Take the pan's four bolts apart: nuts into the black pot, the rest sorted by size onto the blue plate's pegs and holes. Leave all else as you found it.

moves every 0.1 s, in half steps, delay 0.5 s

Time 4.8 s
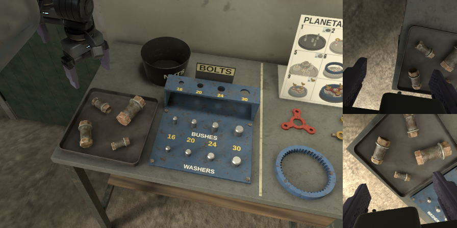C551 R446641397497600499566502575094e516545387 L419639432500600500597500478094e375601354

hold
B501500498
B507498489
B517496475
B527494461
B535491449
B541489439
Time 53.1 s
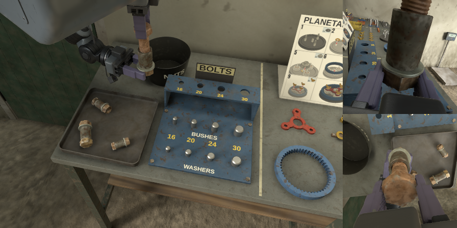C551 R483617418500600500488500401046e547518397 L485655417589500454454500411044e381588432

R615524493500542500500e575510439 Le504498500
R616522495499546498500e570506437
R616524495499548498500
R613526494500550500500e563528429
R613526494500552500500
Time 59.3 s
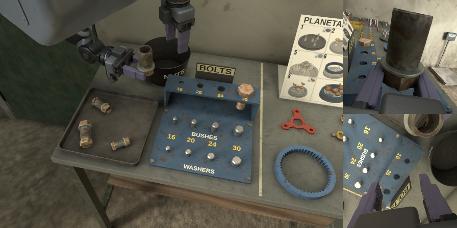C551 R503629417500600500455500589058e564531384 L485655417589500454454500411044e381588432

R501500502501500502500
hold
hold
R501520502
R499540503
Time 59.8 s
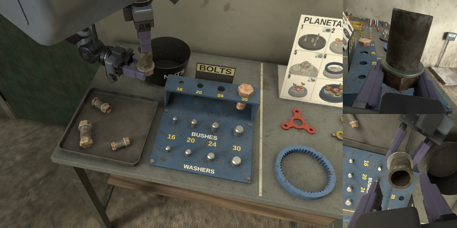C551 R483630418501600500477500597058e546532396 L485655417589500454454500411044e381588432

R498544501
R500534500
R501520502
hold
hold
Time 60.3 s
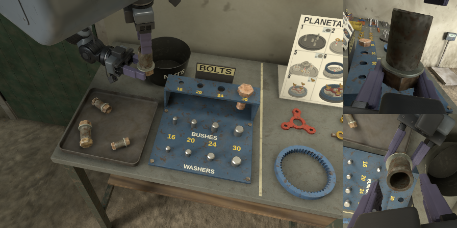C551 R483633419500600500477500597058e546533396 L485655417589500454454500411044e381588432

R502498499499500498460
R502500499499500498460
R500500500500500500460
hold
R500500500500500500460
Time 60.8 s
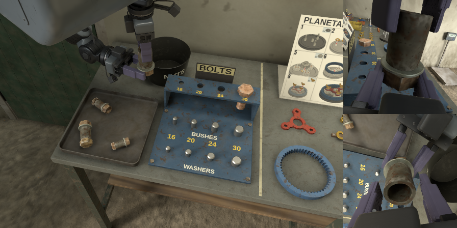C551 R483639419500600500477500597058e545537396 L485655417589500454454500411044e381588432

R498500501500500500490
R500500500500500500490
R500500500500500500490
hold
hold
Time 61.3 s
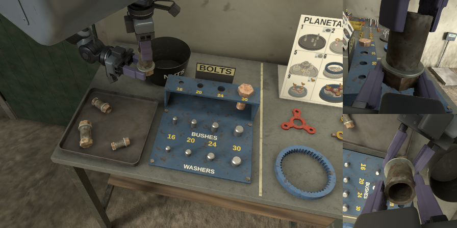C551 R483639419500600500477500597043e544537396 L485655417589500454454500411044e381588432

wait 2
R501476502
R504454499500502500500
R523460493500508500500
R547480482498514501500
R574500470500524500500e569492461
R595516462500534500500e582498446
R606524458500542500500
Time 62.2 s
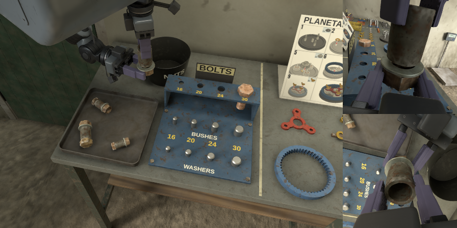C551 R483636419500600500477500597043e545536396 L485655417589500454454500411044e381588432

R608526457500548500500
R608526457500554500500
R610528456500556500500
R610528456500558500500e563506406
R608532457499558498500e553506407
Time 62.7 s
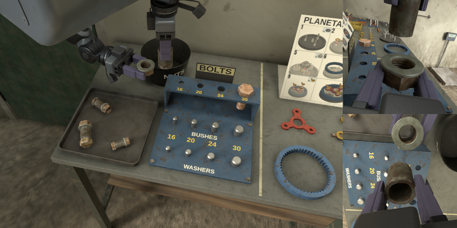C551 R501634412500600500499500600043e559533388 L485655417589500454454500411044e380588432

R604540459500556500500e540510412
R600552460500556500500e532514415
R589566464500552500500e517528432
R576582469500548500500e504538449
R557594476500542500500e491550471
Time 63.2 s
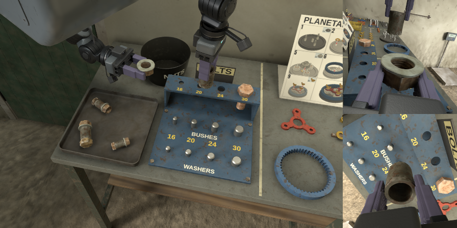C551 R531642400500600500550500587043e581536363 L485655417589500454454500411044e380588432

R539598485501534497500e482556487
R519584495501522497500e478550504
R504564500500510500500e479538512
R500532504
R498508501
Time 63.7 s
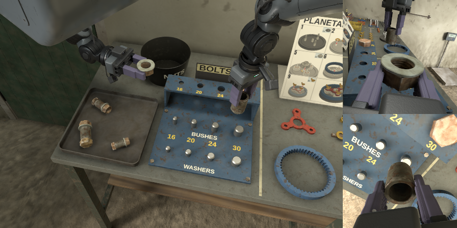C551 R556661390500600500585501552043e587543343 L485655417589500454454500411044e380588432

hold
R500498500
R501500502
R503506501
R501512502
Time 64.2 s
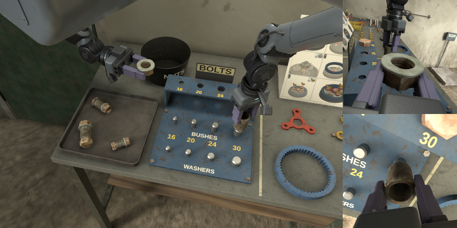C551 R559679389500600500592500540043e583554343 L485655417589500454454500411044e381588432

R500516500
R500518500
R500522500
R500524500
R500526500
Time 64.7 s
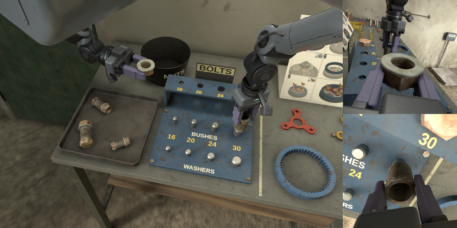C551 R560680389500600500592500540043e582555343 L485655417589500454454500411044e381588432

R503526501502502499512
R500516500
R500504500500500500500
hold
hold
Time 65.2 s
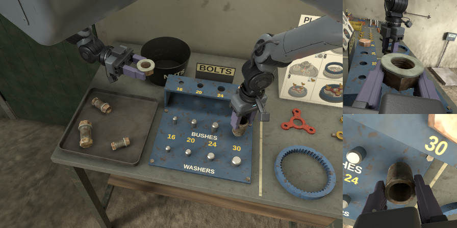C551 R559686389500600500592500540043e580559345 L485655417589500454454500411044e381588432

hold
R500462500e519472495
R498422501500500500515e535448485
R497394503500498500500e539436479
R487382505e535434480
R471382513500496500500e527440492
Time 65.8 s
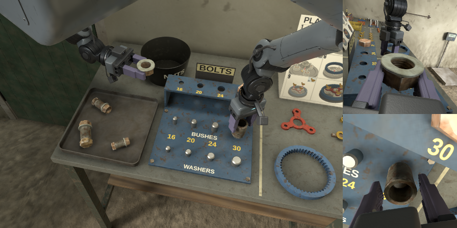C551 R560689389500600500592500539055e578561345 L485655417589500454454500411044e381588432

R451390518498494501500e515450511
R427408528498494501500e501464538
R409426536500492500500
R394448542498492501500
R387466545498492501500
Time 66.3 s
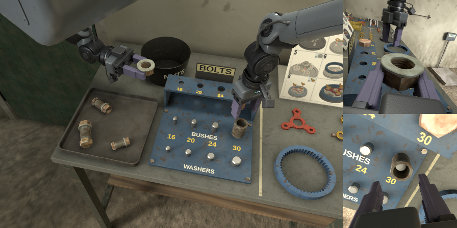C551 R558668389500600500592500540055e586548341 L485655417589500454454500411044e381588432

R381484547500492500500
R381494547500492500500e430520599
R381500547500494500500e421518596
R381500547500494500500e412506595
R382502544500494500500e404496592
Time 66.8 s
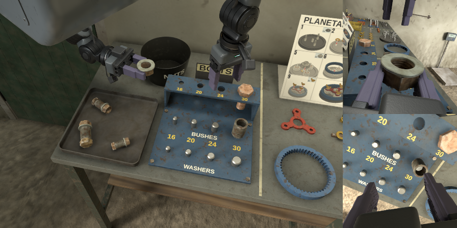C551 R538645397500600500589500546070e585541353 L485655417589500454454500411044e381588432

R390502544500494500500e405498576
R409500536e419508552
R431500526500498500500
R463500514500498500500
hold
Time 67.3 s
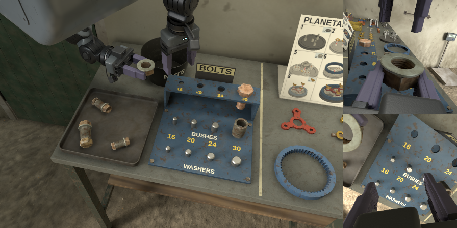C551 R505643410500600500586500552070e565545379 L485655417589500454454500411044e381588432

hold
hold
hold
R500526500501500502500
R500548500501500502460
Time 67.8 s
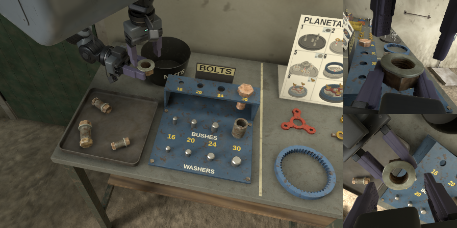C551 R483643418501600500584500555070e545546392 L485655417589500454454500411044e381588432

R499536498500500500460
R500512500500500500460
hold
R500500500500500500460
R500500500500500500490
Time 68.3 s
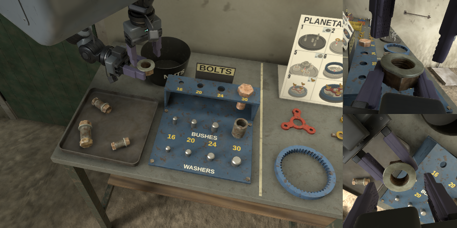C551 R483645419500600500584500555070e545548392 L485655417589500454454500411044e380588432

R500500500500500500490
R500500500500500500490
hold
hold
hold
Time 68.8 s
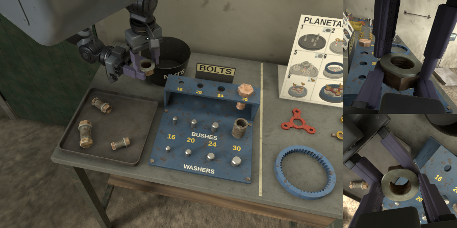C551 R483650418500600500584500555055e544550391 L485655417589500454454500411044e381588432

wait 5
R500476500
R503456497
R518460487
R536478471
R559500452e560490467
R577514437e573494451 L503500503499500503500
R585522430e581498437 L517504528498500522500
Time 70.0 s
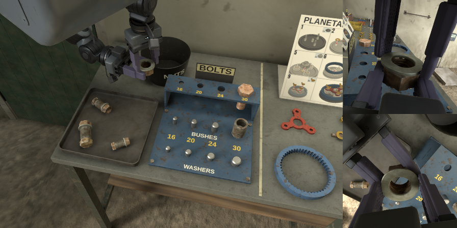C551 R483648418500600500584500555055e545550391 L485655417589500454454500411044e380588432

R588524426e579498427 L529506555494498545500
R590522428e577496420 L532508569492494559500
R590522428e572494413 L529510566492490563500
R590524426e566490409 L525512561492486565500
R590524428e560486403 L524512557494482564500
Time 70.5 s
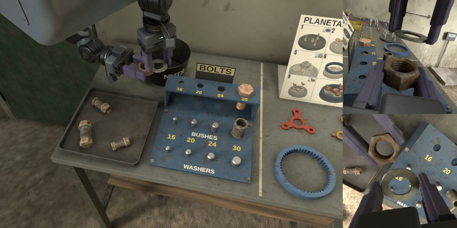C551 R495644408500600500584500555055e558546384 L486655418589501454454499411044e381588432

R590528428e551488397 L520514554496478563500
R586532427e542504379 L518514553498474563500
R583544430e529518372 L516514554500472562500
R580558434e515522381 L518512553502470561500
R571572443e502524414 L517512558505468560500
